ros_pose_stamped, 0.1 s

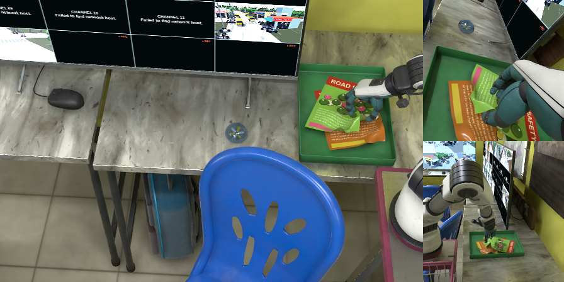R 388 -448 78, 2 8 -100, 88 -47 -2, 37, tips 16 25 124, 21 76 126, 4 77 126, -9 33 67. Camera 727 697 1490, 4 -59 -81, -100 -6 0
pose: {position: {x: 0.3876, y: -0.4475, z: 0.0779}, orientation: {x: -0.856, y: -0.515, z: -0.028, w: 0.028}}
gripper: {position: 0.0366}
thumb: {thumb_x: 0.0160, thumb_y: 0.0250, thumb_z: 0.1244}
index: {index_x: 0.0206, index_y: 0.0763, index_z: 0.1257}
middle: {middle_x: 0.0042, middle_y: 0.0769, middle_z: 0.1256}
ring: {ring_x: -0.0092, ring_y: 0.0333, ring_z: 0.0667}

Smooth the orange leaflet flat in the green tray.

pose: {position: {x: 0.3979, y: -0.4478, z: 0.0744}, orientation: {x: -0.854, y: -0.519, z: -0.027, w: 0.023}}
gripper: {position: 0.0367}
thumb: {thumb_x: 0.0164, thumb_y: 0.0255, thumb_z: 0.1246}
index: {index_x: 0.0207, index_y: 0.0760, index_z: 0.1256}
middle: {middle_x: 0.0042, middle_y: 0.0768, middle_z: 0.1256}
